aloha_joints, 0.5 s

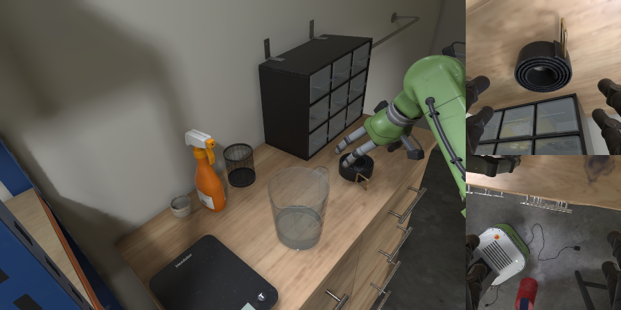R joints -24 39 29 54 114 162 169, 596 56 180, 2 12 -99, 83 -56 -5, 126, tips 18 -74 147, 18 74 147, -18 74 147, -18 -74 147. L joints 1 -12 66 61 138 104 75, 616 247 101, 48 17 -86, -34 94 0, 112, tips 19 64 147, 18 -64 147, -18 -64 147, -18 64 147. Torso joints 733. Camera 31 494 535, 81 11 -57, 4 -99 -14
[0.013, -0.212, 1.144, 1.073, 2.406, 1.809, 1.306, 0.89, 0.019, 0.064, 0.147, 0.018, -0.064, 0.147, -0.018, -0.064, 0.147, -0.018, 0.064, 0.147, -0.413, 0.680, 0.511, 0.939, 1.990, 2.831, 2.941, 1.00, 0.018, -0.074, 0.147, 0.018, 0.074, 0.147, -0.018, 0.074, 0.147, -0.018, -0.074, 0.147, 0.733]

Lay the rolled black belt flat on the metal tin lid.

[-0.001, -0.250, 1.268, 1.102, 2.314, 1.980, 1.214, 0.98, 0.019, 0.069, 0.147, 0.018, -0.069, 0.147, -0.018, -0.069, 0.147, -0.018, 0.069, 0.147, -0.413, 0.681, 0.509, 0.940, 1.991, 2.830, 2.943, 1.00, 0.018, -0.074, 0.147, 0.018, 0.074, 0.147, -0.018, 0.074, 0.147, -0.018, -0.074, 0.147, 0.733]
